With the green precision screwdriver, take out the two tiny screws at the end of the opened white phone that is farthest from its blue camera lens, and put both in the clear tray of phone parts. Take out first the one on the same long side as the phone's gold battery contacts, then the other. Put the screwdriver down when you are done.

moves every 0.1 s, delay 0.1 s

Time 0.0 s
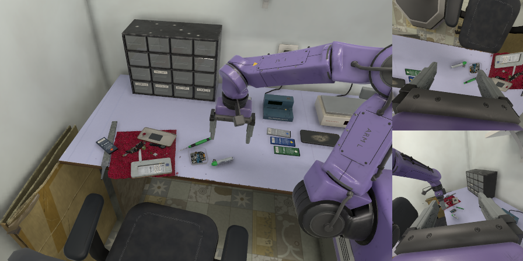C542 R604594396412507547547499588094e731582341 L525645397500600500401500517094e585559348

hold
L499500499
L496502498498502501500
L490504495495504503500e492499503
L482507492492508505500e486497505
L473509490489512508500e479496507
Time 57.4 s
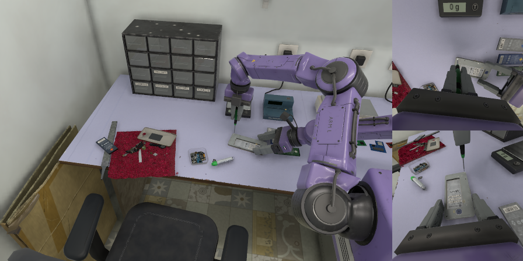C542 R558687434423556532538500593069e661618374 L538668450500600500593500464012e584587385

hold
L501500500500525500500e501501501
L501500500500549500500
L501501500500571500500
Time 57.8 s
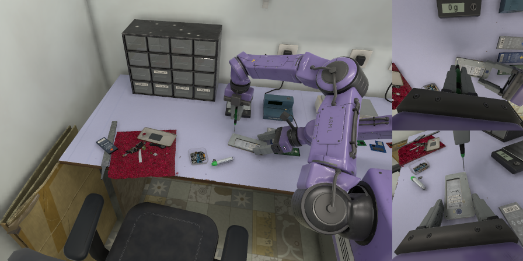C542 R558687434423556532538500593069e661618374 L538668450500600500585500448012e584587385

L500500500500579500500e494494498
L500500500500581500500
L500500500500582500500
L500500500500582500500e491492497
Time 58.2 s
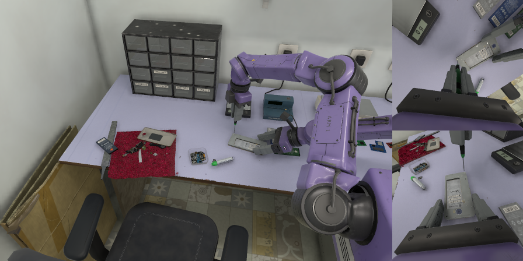C542 R558687434423556532538500593069e661618374 L538668450500600500527500404012e582586384

L500500500500582500500
L500500500500582500500
L500500500500581500500e488492497
L500500500500582500500
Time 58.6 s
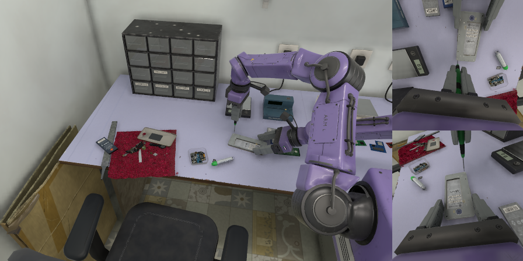C542 R558687434423556532538500593069e661618374 L538668450500600500433500426012e578582383

L500500500500582500500
L500500500500582500500e485491496
L500500499500582500500
L500500500500582500500
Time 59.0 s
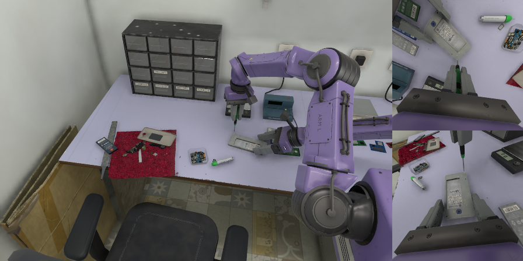C542 R558687434423556532538500593069e661618374 L538668450500600500400500505012e573579382

L500500500500582500500e481491495
L500500500500581500500
L500500500500581500500
L500500500500581500500
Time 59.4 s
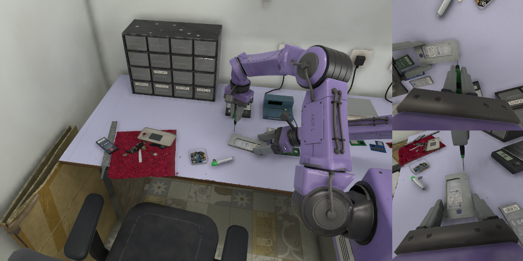C542 R558687434423556532538500593069e661618374 L538668450500600500432500574012e568577381

L500500500500582500500e475494494
L500500500500582500500
L500500500500582500500
L500500500500582500500e471497493
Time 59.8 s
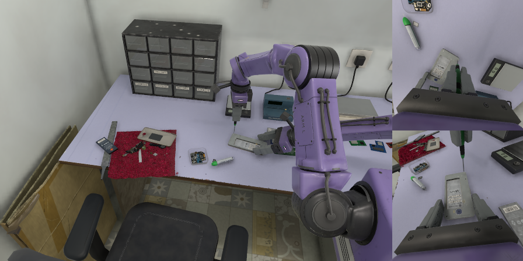C542 R558687434423556532538500593069e661618374 L538668450500600499525501597012e558575379

L500500500500582500500
L500500500500582500500
L501500500500577499500e470502494
L501501500500557499500
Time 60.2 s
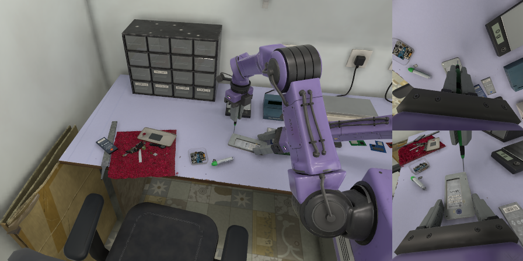C542 R558687434423556532538500593069e661618374 L538669450500600500591501542012e548575376

L500502500
L500503500500513500500
L500504500500499500500
L501503500500476500500
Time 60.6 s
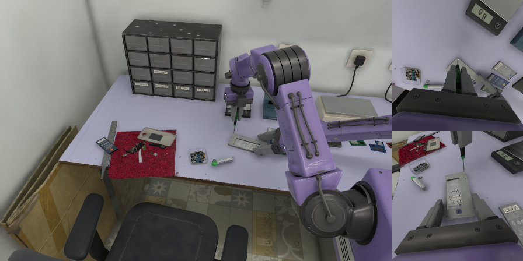C542 R558687434423556532538500593069e661618374 L538669450500600500599500515012e545575376

L500502500500451500500
L500502500500431500500
L500502500500422501500e533500507
L500502500500419501500
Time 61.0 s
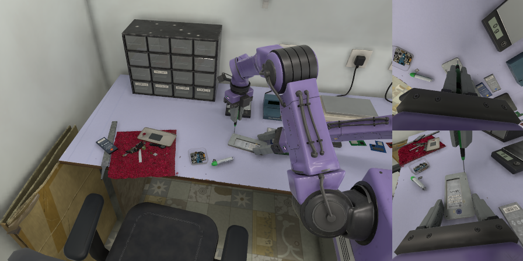C542 R558687434423556532538500592069e661618374 L538670450501600500573500568012e551575378

L500502500500418501500
L500502500500418500500e533504508
L500502500500418500500
L500502500500417500500
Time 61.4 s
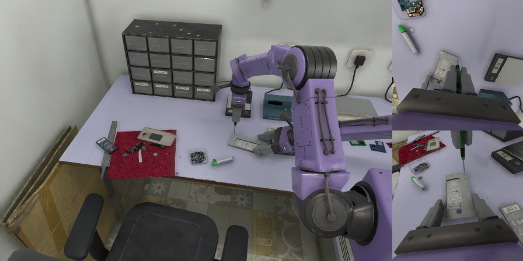C542 R558687434423556532538500592069e661618374 L538669450501600500494500600012e561575379

L500502500499417501500
L500502500499417500500e526510507
L500502500499418500500
L500502500500418500500
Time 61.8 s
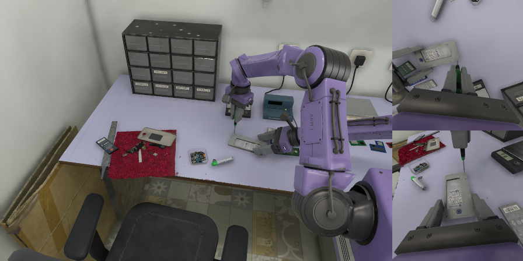C542 R558687434423556532538500592069e661618374 L538669450500600500419500558012e569578381

L500502500500418501500
L500502500500418500500e520511505
L500502500500418500500
L500502500500418500500
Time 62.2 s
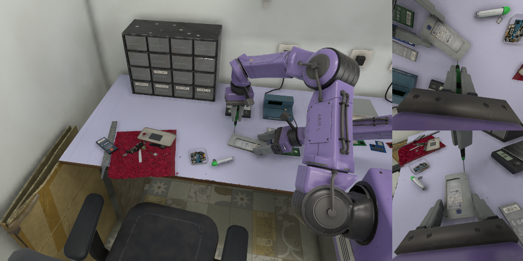C542 R558687434423556532538500592069e661618374 L538669450500600500403500474012e575581383

L500502500499417500500e515512505
L500502500500417500500
L500502500500417500500
L500502500500418500500e512510504
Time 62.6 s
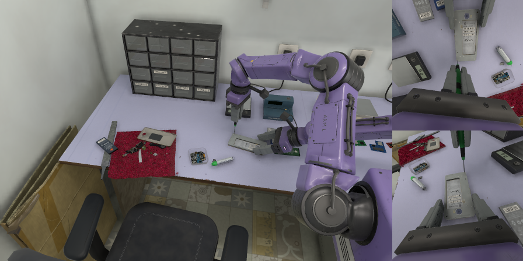C542 R558687434423556532538500592069e661618374 L538669450500600500460500408012e579584384

L500502500500418500500
L500502500500418500500
L500502500500418500500e510510503
L500502500500417500500
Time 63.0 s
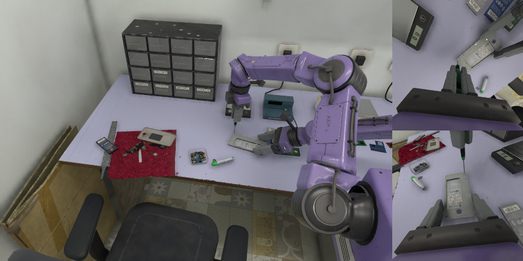C542 R558687434423556532538500592069e661618374 L538669450500600500545500411012e582586385

L500501500500421500500
L500498500500442500500
L500494500499467500500
hold
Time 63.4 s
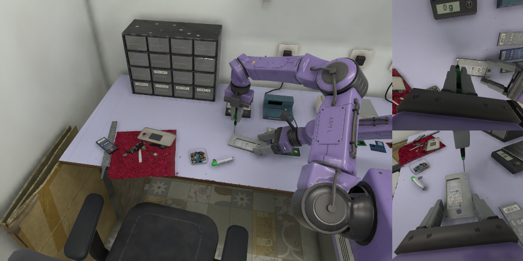C542 R558687434423556532538500593069e661618374 L538669450500600500592500461012e584588385

L500494500500496500500
hold
L500499500
hold
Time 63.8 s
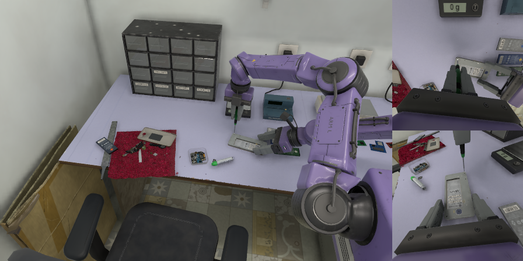C542 R558687434423556532538500593069e661618374 L538668450500600500594500465012e584587385

hold
L500493500
L499485499e502496497
L495475495500501500500
L490471488
L479476476500502500500
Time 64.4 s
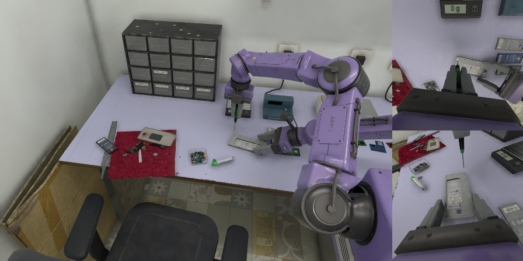C542 R558687434423556532538500593069e661618374 L537663449500600500593500464012e584585383

L469484465500503500500
L461493456499504500500e495485490
L458498452499505500500e493487491
L457499450499505500500e491488493
